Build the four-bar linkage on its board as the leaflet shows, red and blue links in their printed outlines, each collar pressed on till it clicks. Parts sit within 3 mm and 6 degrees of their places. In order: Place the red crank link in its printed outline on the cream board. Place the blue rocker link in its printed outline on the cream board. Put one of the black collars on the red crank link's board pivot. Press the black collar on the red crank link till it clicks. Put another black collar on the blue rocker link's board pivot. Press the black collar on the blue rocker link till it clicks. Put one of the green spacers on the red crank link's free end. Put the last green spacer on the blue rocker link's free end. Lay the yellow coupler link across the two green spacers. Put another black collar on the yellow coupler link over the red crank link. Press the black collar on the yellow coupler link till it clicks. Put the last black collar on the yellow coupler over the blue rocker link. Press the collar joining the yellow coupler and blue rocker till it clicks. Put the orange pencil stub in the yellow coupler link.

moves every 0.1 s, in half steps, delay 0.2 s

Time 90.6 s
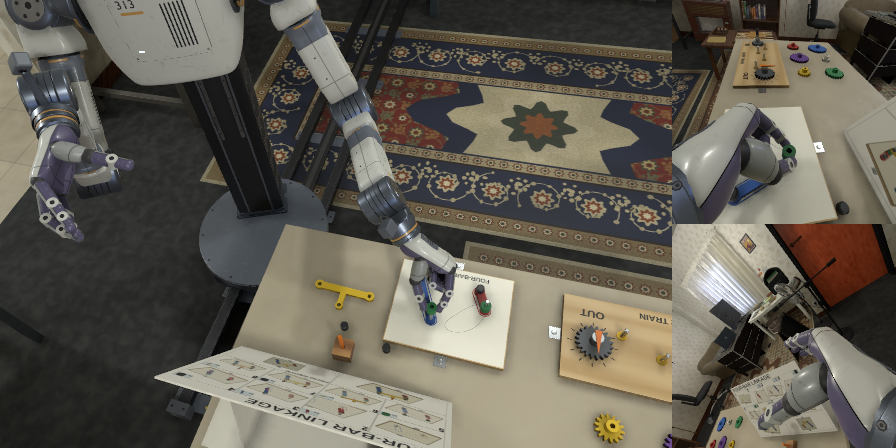C555 R402631357585521452450507414096t515488623i521606624m504606625r487607622l472604602e349695427 L522722351491576435401500514006t515469624i516441625m507454563r490457556l478458550e489702467

hold
hold
L500510500
L500520500t503480493
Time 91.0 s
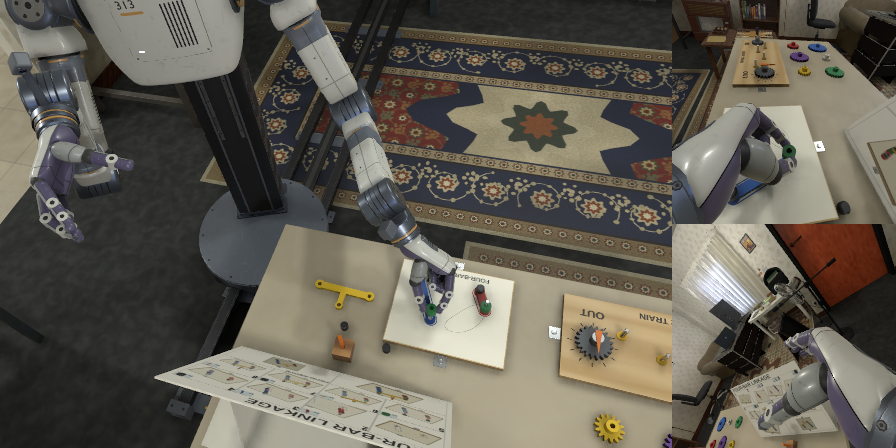C555 R402631357585521452450507414096t515488623i521606624m504606625r487607622l472604602e349695427 L522723351491576435401500514006t515469624i516441625m507454563r490457556l478458550e489702467

L500528500
L500528500
L500522500
L500516500
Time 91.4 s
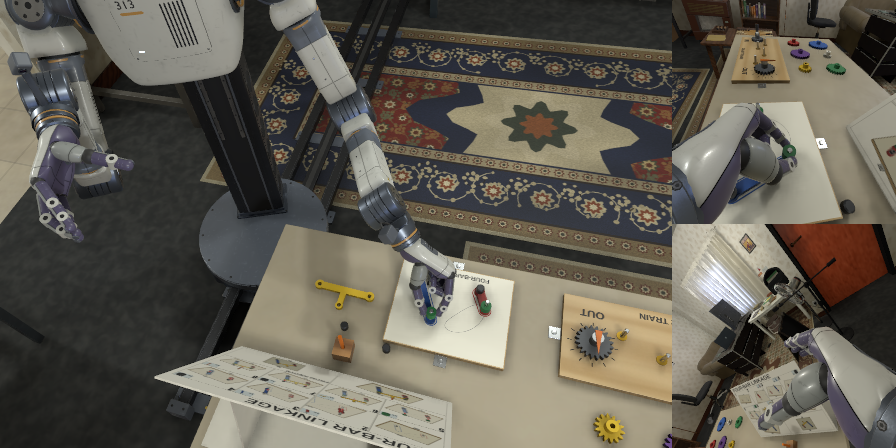C555 R402631357585521452450507414096t515488623i521606624m504606625r487607622l472604602e349695427 L523727351491576435401500514006t516469624i516441625m507454563r490457556l478458550e488702468

L500508500
hold
hold
hold
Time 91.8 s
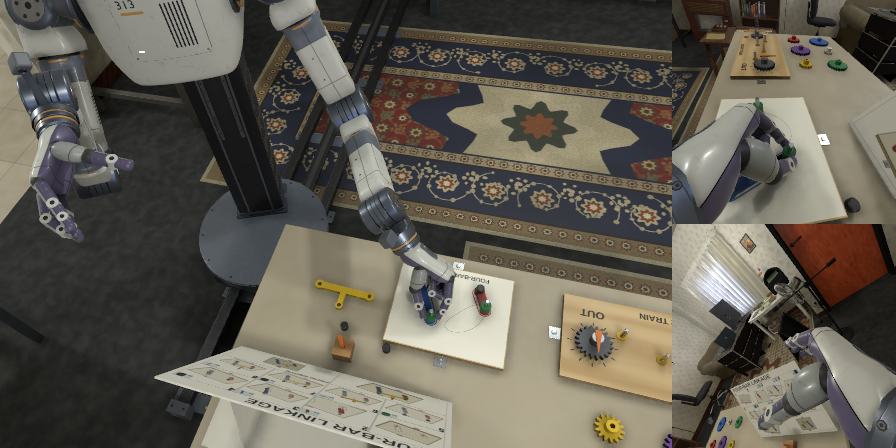C555 R402631357585521452450507414096t515488623i521606624m504606625r487607622l472604602e349695427 L523730351491576435401500514006t516469624i516441625m507454563r490457556l478458550e487703468

L500498500t501490497i502510497
Lt499500500i500501500
Lt500502500i500498500
L500496500t500504500i499496500
L500484500t500508500i499490500m500500502r500501502l500501501e509496501
L499470502i499490500m500502506r500504504l501502505e512496501
